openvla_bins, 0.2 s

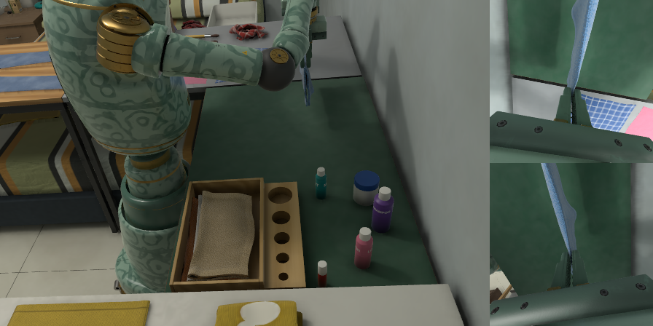R 167 -278 1219, 11 77 63, 99 -6 -11, 6. L 174 -400 1377, 10 77 63, -99 4 11, 4. Base. Camera 1537, -10 -77 -63

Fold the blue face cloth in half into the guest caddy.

115 135 120 128 128 128 17 115 135 121 128 128 128 3 128 128 128
